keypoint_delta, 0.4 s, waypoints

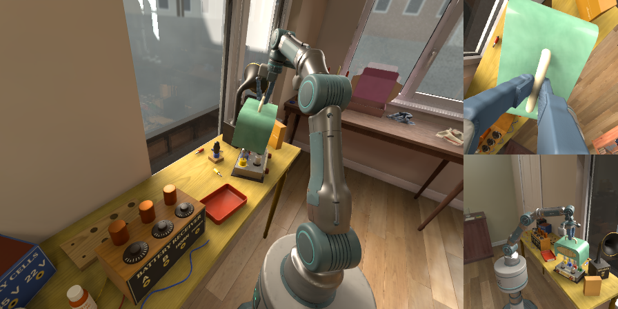R 178 317 924, -11 99 2, 96 12 -24, 13. Base. Camera 1645, 5 56 83, 100 -9 0

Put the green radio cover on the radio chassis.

R489601504533504491509497497 B500500500
